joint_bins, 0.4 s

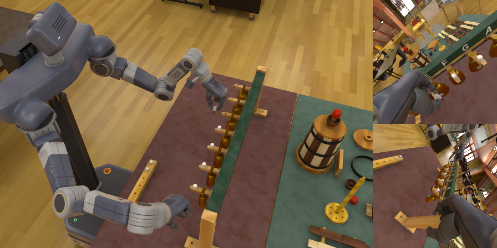R joints 35 85 -40 39 85 -100 -94, 639 -300 305, 34 1 -94, -3 100 0, 18, tips 15 24 125, 15 70 125, 6 43 74, -10 40 66, -22 39 60. L joints 17 64 -20 86 20 -108 11, 595 219 307, -1 0 -100, -100 0 1, 3, tips 15 -34 124, 16 -59 126, 7 -45 64, -10 -42 58, -22 -42 52. Torso joints 540. Base. Camera 815 -703 1256, -24 62 -75, 93 36 0

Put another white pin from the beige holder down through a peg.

128 128 128 128 128 128 128 47 128 128 128 128 128 128 128 128 128 128 128 128 128 128 128 131 145 133 90 131 147 112 1 128 128 128 128 128 128 128 128 128 128 128 128 128 128 128 128 128 128 128
